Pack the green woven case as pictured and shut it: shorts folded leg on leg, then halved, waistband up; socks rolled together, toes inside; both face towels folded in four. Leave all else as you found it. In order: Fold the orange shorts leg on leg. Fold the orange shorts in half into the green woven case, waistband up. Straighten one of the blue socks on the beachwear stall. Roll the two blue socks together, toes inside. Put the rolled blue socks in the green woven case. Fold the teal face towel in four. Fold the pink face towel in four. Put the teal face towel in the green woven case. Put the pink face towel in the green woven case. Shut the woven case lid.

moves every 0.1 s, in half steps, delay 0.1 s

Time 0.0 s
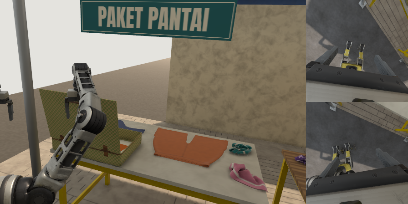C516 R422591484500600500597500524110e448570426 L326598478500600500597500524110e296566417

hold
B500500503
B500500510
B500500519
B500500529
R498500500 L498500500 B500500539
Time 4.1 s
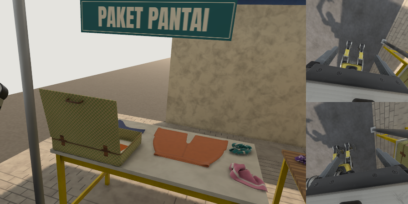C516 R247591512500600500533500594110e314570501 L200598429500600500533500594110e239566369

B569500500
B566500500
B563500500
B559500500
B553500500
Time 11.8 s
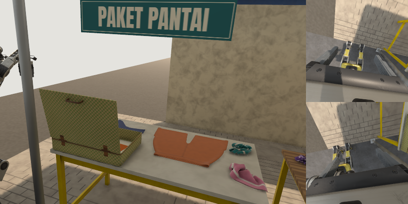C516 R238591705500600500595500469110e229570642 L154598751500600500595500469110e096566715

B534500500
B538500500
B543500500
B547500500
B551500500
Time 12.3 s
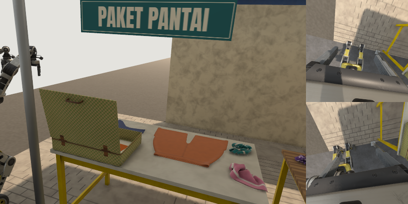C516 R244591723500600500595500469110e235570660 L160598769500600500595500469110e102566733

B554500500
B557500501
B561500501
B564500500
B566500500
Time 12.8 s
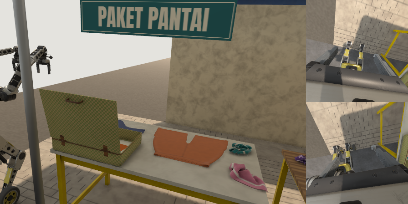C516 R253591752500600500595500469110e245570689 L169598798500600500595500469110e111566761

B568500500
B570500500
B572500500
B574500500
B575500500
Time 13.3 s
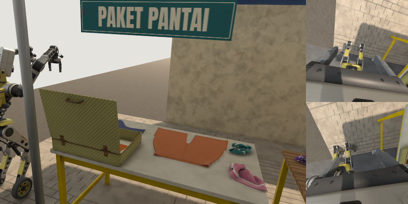C516 R264591787500600500595500469110e256570724 L181598833500600500595500469110e123566797

B575500500
B575500500
B575500501
B575500501
B575500500
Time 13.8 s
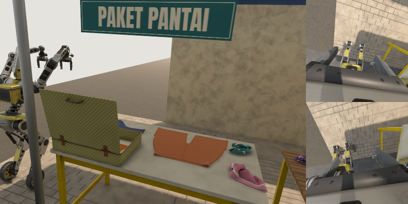C516 R277591826500600500595500469110e269570763 L193598872500600500595500469110e135566836

B574500500
B572500500
B570500500
B568500500
B566500500
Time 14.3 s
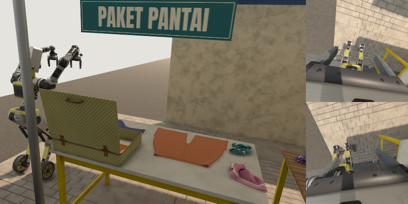C516 R289591864500600500595500469110e281570801 L205598910500600500595500469110e148566873

B564500500
B561500500
B558500500
B554500500
B551500501
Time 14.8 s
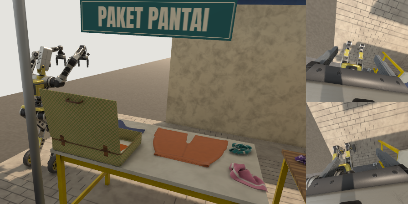C516 R299591896500600500595500469110e291570833 L216598942500600500595500469110e158566906

B547500501
B543500500
B538500500
B534500500
B529500500
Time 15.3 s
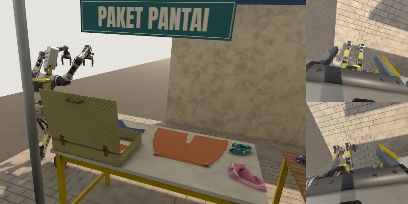C516 R307591920500600500595500469110e299570857 L223598966500600500595500469110e165566929

B525500500
B520500500
B515500500
B510500500
B505500500
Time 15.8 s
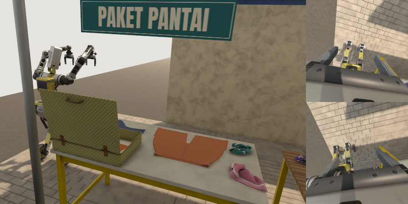C516 R311591932500600500595500469110e303570869 L227598978500600500595500469110e169566941

B503500499
B505500495
B510500490
B516500485
B521500480
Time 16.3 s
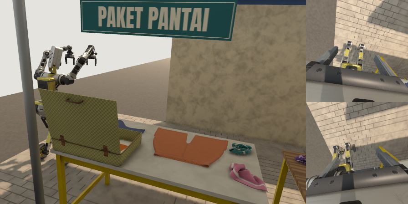C516 R312591933500600500595500468110e304570870 L229598980500600500595500468110e171566945

B526500476
B530499471
R502500500 B535499466
B540498462
L502500500 B544498458
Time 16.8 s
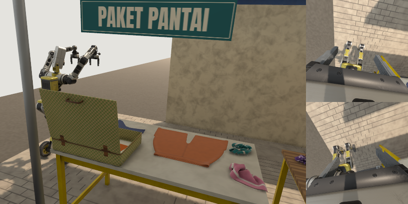C516 R322591936500600500591500459110e307570874 L244598991500600500591500459110e183566961

B548498454
B551498450
B555497447
B559497444
B562497441
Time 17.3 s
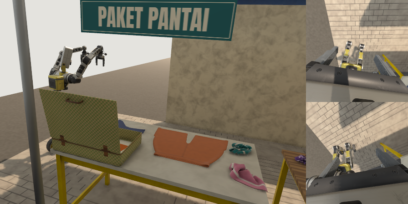C516 R340591938500600500583500443110e315570880 L273598999500600500583500444110e208566988

R500502500 L502502500 B564497438
B567496435
B569495433
B571495432
R502500498 B573496430
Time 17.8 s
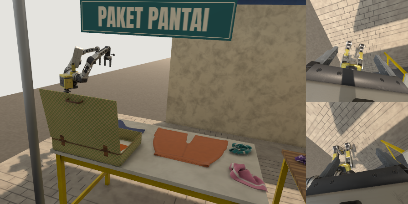C516 R365591937500600500567500426110e327570886 L316598999500600500567500426110e248566999

B574496429
B574495428
B575494428
B575495427
B575495428
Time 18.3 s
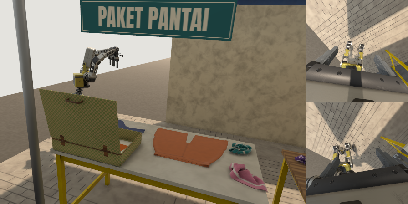C516 R392591928500600500545500411110e341570890 L366598999500600500545500411110e299566999

B574495429
B573495430
B572496430
B570496432
B568496434
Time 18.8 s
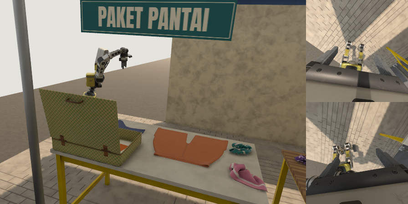C516 R415591913500600500519500402110e356570889 L414598999500600500519500402110e355566999

B566496436
B564496439
B561497442
B557497445
B554497448
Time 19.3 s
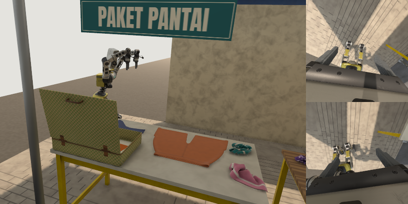C516 R431591894500600500496500400110e368570885 L453598987500600500496500400110e403566999

B550498451
R500500500 B546499455
B542499460
B538498464
R500500500 B533499468
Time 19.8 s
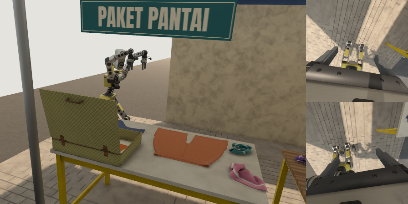C516 R441591879500600500478500402110e377570881 L479598966500600500478500402110e437566999

B528499472
B523500477
L500498502 B519500482
R500500500 B514500488
L500500502 B508500492
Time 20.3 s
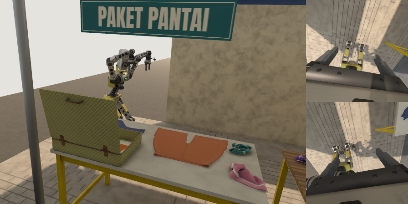C516 R444591869500600500469500405110e381570877 L491598952500600500469500405110e455566999

B504500497
B509500499
B523500500
R506502498 B538500500
B550500500
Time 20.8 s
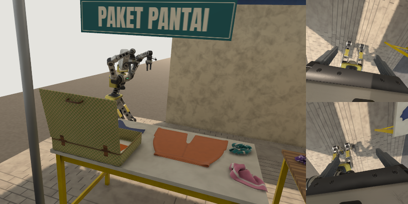C516 R448590867501600500467500405110e386570876 L495597949501600500467500405110e461566999

B556500500
B556500500
B549500500
B538500500
L496498502 B524500500
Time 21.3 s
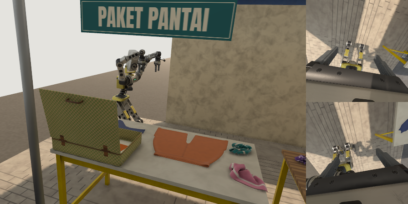C516 R476591857500600500467500405110e412570867 L523598940500600500468500405110e487566999

hold
hold
hold
hold
hold
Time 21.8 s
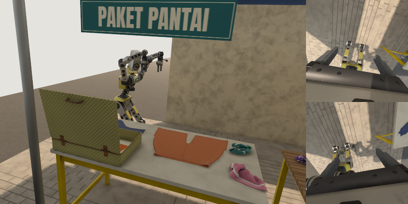C516 R480591855500600500467500405110e418570865 L528597938500600500467500405110e493566997

hold
hold
B502500500
B512500500
B528500500
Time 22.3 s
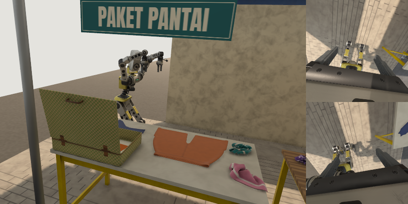C516 R481591855500600500467500405110e418570865 L529598938500600500467500405110e493566997

B541500500
B545500500
B539500499
B525500499
B510500499
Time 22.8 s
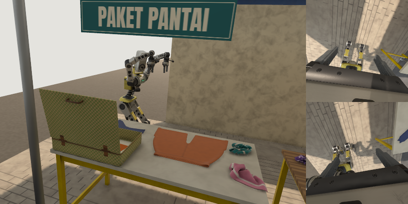C516 R501591848500600500467500406110e436570858 L548598931500600500467500405110e511566990

B505500495
B511500487
B522499478
B532499470
B540499463
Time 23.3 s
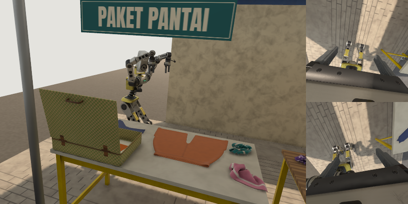C516 R502591844500600500463500407110e439570856 L554598924500600500463500407110e519566985

L500500498 B546499456
R500500498 B552498451
B558497445
B563496441
B566496437
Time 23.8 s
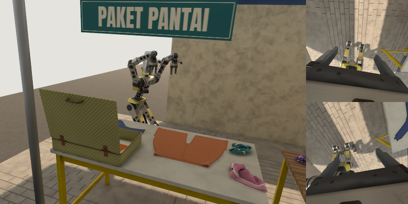C516 R506591825500600500447500415110e446570849 L571598894500600500447500415110e547566963

B568496435
R498500500 B570496433
B571495432
B571495432
L498500498 B569496434
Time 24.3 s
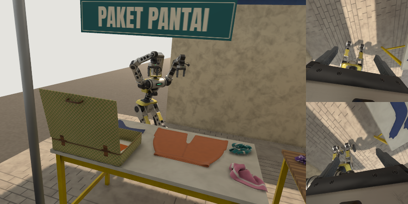C516 R505591799500600500427500431110e453570837 L586598850500600500427500431110e579566923

B567496436
B564496439
B559497443
B554498448
B548498454
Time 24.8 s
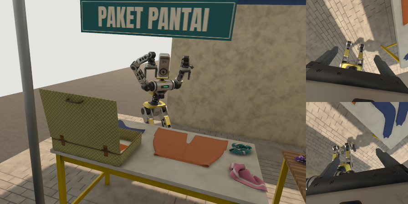C516 R499591775500600500414500450110e457570824 L589598806500600500414500450110e599566878

L500500502 B541498461
R500500500 B534499468
B526500475
B518500482
R502500502 L502498504 B510500490
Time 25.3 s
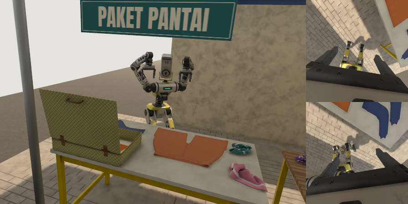C516 R493591763500600500408500461110e458570817 L587598783500600500408500461110e606566850

B506500497
B511500501
B522500501
B535500500
B547500500
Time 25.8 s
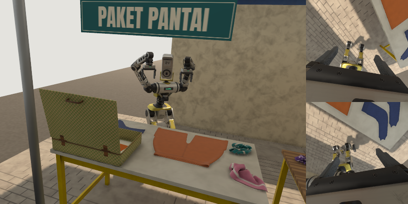C516 R495591757500600500408500462110e460570811 L589597776500600500408500462110e609566843

B555500501
B561500501
B564500501
B566500501
B564500501
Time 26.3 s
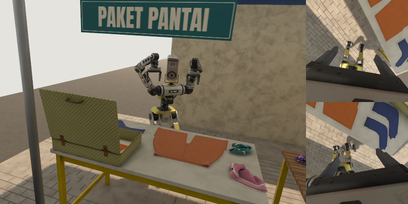C516 R508591727500600500408500461110e471570784 L601598747500600500408500461110e620566815

B560500500
B554500500
B546500500
B536500501
B525500501
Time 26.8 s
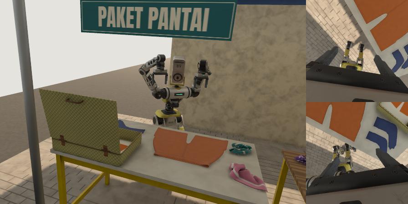C516 R519591700500600500408500461110e484570755 L613598719500600500408500461110e632566787

B513500500
hold
hold
hold
hold
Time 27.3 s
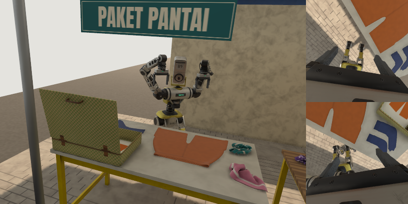C516 R521591696500600500408500461110e486570749 L614598716500600500408500461110e635566781

hold
B505500500
B518500500
B534500499
B544500499
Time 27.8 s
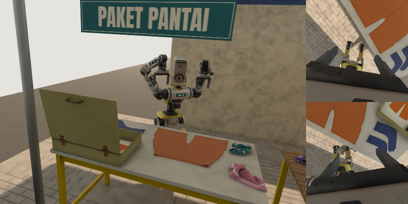C516 R523590692500600499408500461110e487570746 L616597712500600499408500461110e636566778

B543500499
B532500500
B515500500
hold
hold
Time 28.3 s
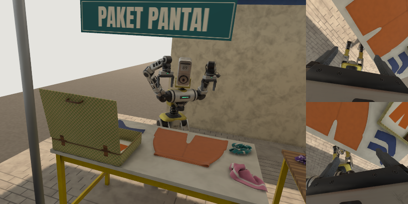C516 R529591676500600500408500462110e494570729 L623598695500600500408500461110e643566761

B500500500
B503500500
B505500500
B506500500
B506500500
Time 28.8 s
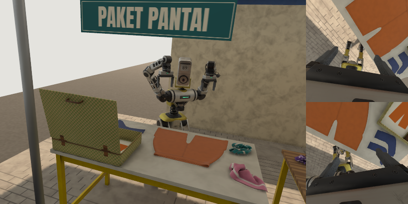C516 R529591675500600500408500462110e494570729 L623598695500600500408500462110e643566761

B507500500
B507500500
B508500500
B509500500
B509500500
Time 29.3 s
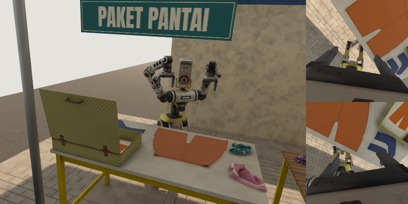C516 R531591672500600500408500462110e496570725 L624598692500600500408500462110e645566757

B509500499
B510500499
B511500500
B511500500
B511500500
